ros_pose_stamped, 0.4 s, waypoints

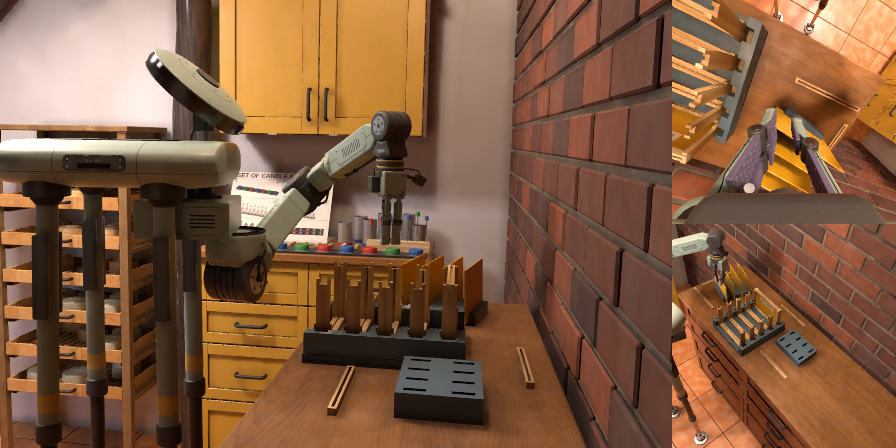R 566 27 193, 0 0 -100, -24 97 0, 19. Base. Camera 439 -1552 411, 1 99 -12, 100 0 2
pose: {position: {x: 0.5664, y: 0.0272, z: 0.1930}, orientation: {x: -0.122, y: 0.992, z: 0.001, w: 0.000}}
gripper: {position: 0.0186}
base: {forward: 0.0000, left: 0.0000, turn_left: 0.000}

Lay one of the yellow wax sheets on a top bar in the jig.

pose: {position: {x: 0.6659, y: 0.0412, z: 0.1755}, orientation: {x: -0.342, y: 0.940, z: -0.010, w: 0.006}}
gripper: {position: 0.0187}
base: {forward: 0.0001, left: 0.0001, turn_left: 0.000}
